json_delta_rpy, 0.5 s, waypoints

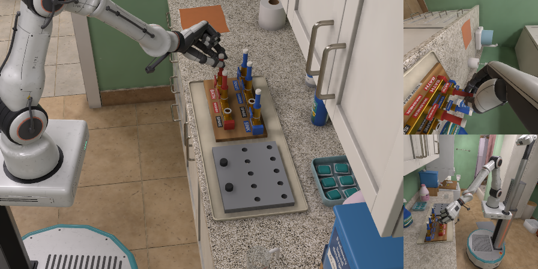R 593 420 164, 80 -1 -60, 1 100 0, 8, tips 21 51 176, 33 81 178, 9 79 177, -14 61 79, -32 59 72. Camera 586 -1113 1352, -2 71 -71, 100 3 0

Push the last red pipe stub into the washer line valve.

{"arm": {"position": {"x": 0.8, "y": 0.2, "z": -6.7}, "rotation": {"roll": 0.9, "pitch": 1.0, "yaw": 0.0}, "grip": 0.00, "thumb": {"thumb_x": 4.0, "thumb_y": 24.0, "thumb_z": -9.0}, "index": {"index_x": -2.0, "index_y": -15.0, "index_z": -6.0}, "middle": {"middle_x": -1.0, "middle_y": -9.0, "middle_z": -4.0}, "ring": {"ring_x": 0.0, "ring_y": 0.0, "ring_z": 1.0}, "little": {"little_x": 1.0, "little_y": 0.0, "little_z": 1.0}}}
